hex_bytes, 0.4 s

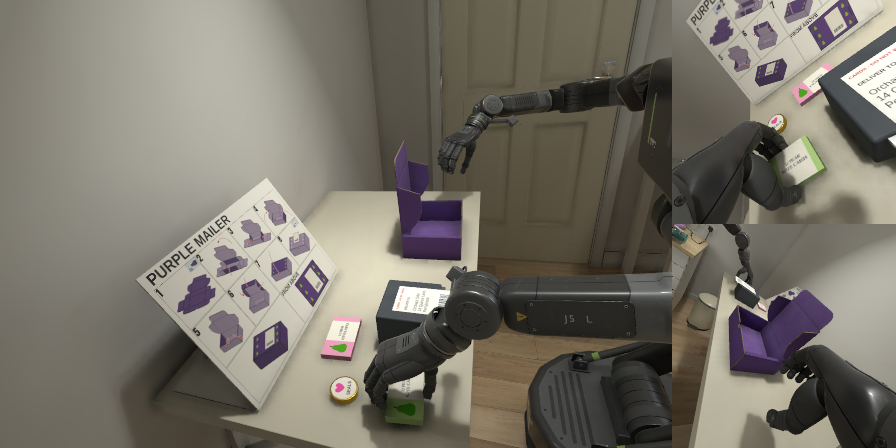R 317 440 1127, -30 94 -17, -72 -34 -61, 55, tips 14 12 125, 21 82 126, 4 82 126, -12 82 121, -27 84 109. L 36 536 429, 0 100 0, 97 0 -23, 53, tips 15 -12 124, 21 -80 126, 4 -80 126, -13 -80 122, -27 -76 109. Base. Camera 1382, -7 45 89, 99 14 0

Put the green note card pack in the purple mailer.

8018007FF8008008006C680080080080080080080080080080080080080080080088A8274438008008009A8800800800800800800800800800800800800800800800800800800
